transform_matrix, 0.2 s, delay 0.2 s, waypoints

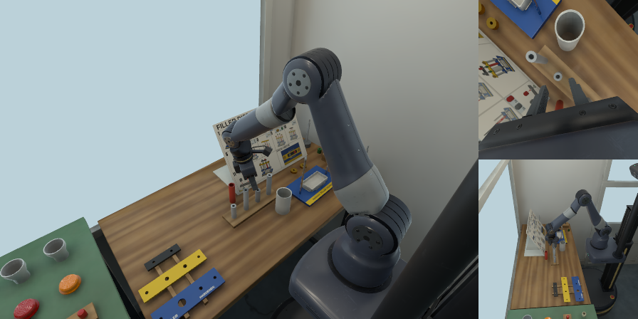R 483 5 115, -13 -22 -97, -86 51 0, 43. Base. Camera -45 483 778, 62 -49 -62, -64 -77 -3
matrix: -0.489 -0.863 -0.131 0.483 -0.833 0.506 -0.225 0.005 0.260 -0.001 -0.966 0.115; gripper: 0.043
base: 0.000 0.000 0.000

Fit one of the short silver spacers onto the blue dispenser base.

matrix: -0.488 -0.863 -0.131 0.481 -0.833 0.505 -0.225 0.001 0.260 -0.001 -0.966 0.105
